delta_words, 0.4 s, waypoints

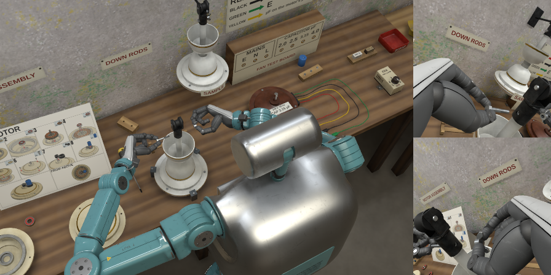R -30 1306 866, -84 28 -47, -49 0 87, 2, tips 18 34 106, 18 57 108, 7 44 66. L -151 1298 809, 80 37 48, 51 1 -86, 0, tips 15 -35 124, 16 -55 125, 7 -45 63. Base. Camera 2452, 1 84 53, 100 -1 0

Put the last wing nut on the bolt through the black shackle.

R left 12 up 3 near 7 tipnear 1 cw 1 close 2t500501499i500498499m500500501 L right 9 up 2 near 2 tipright 2t501487496i502513495 B500500500
